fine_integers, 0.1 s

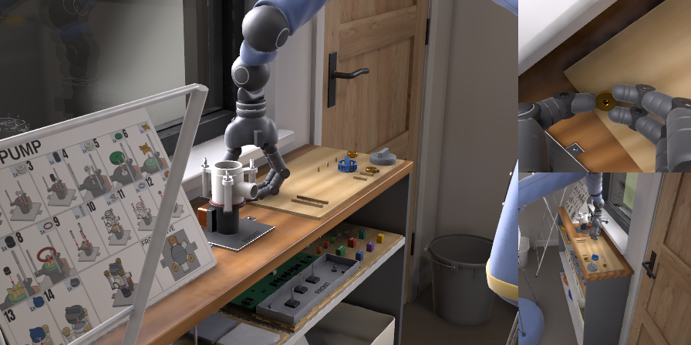R 704 39 870, -1 0 -100, -56 -83 1, 16, tips 0 -22 158, 15 18 160, -15 16 159. Camera -175 1274 1427, 54 -78 -32, -82 -57 0
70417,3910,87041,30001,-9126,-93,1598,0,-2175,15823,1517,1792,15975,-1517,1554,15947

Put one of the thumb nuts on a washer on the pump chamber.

70470,3902,87553,30001,-9127,-86,1264,0,-1999,15748,1517,1569,15884,-1517,1479,15897
